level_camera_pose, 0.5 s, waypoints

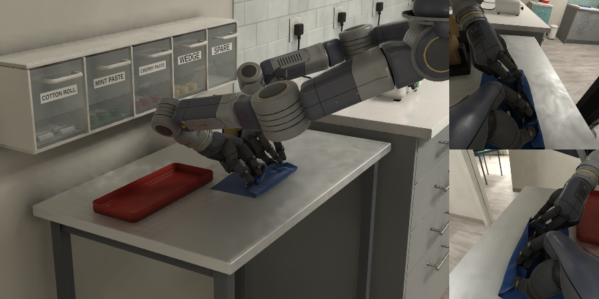R 128 545 1591, 53 80 -28, -51 4 -86, 20, tips 15 29 125, 25 64 126, 7 65 126, -10 41 62, -21 39 56. L 60 546 1468, 60 74 -31, -41 -4 -91, 18, tips 15 -30 125, 24 -62 127, 7 -65 126, -10 -41 63, -21 -39 56. Base. Camera 1443, 0 31 95, 100 1 0
R532636648553580472449504414020t500500500i500500500m500500500r500500500l500500500 L515637617560574469459496409018t500500500i500500500m500500500r500500500l500500500 B500500500

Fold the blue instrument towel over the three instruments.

R540635643530593476444497417032t500494499i499507499m500505499r500500504l500499503 L524635613541590486461504408031t500506500i500492498m499495500r500500503l500500503
